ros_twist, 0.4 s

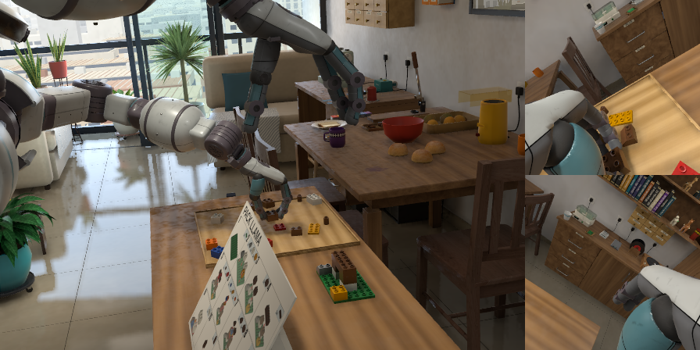R 601 -348 506, 0 0 -100, 100 0 0, 119, tips 21 -14 152, 30 130 154, 6 130 155. L 696 391 75, -1 -1 -100, -100 -7 1, 26, tips 21 -34 153, 33 -80 154, 9 -80 154. Base. Camera 391 -1149 684, 17 94 -30, 98 -21 -7

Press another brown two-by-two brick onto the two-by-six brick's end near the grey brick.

right_twist: {linear: {x: 0.000, y: 0.000, z: 0.000}, angular: {x: 0.00, y: 0.00, z: 0.00}}
right_gripper: {position: 0.119}
right_thumb: {thumb_x: 0.000, thumb_y: 0.000, thumb_z: 0.000}
right_index: {index_x: 0.000, index_y: 0.000, index_z: 0.000}
right_middle: {middle_x: 0.000, middle_y: 0.000, middle_z: 0.000}
left_twist: {linear: {x: 0.072, y: -0.220, z: 0.039}, angular: {x: 0.00, y: 0.01, z: -0.09}}
left_gripper: {position: 0.011}
left_thumb: {thumb_x: 0.000, thumb_y: 0.000, thumb_z: 0.000}
left_index: {index_x: 0.000, index_y: 0.000, index_z: 0.000}
left_middle: {middle_x: 0.000, middle_y: 0.000, middle_z: 0.000}
cmd_vel: {linear: {x: 0.000, y: 0.000}, angular: {z: 0.000}}
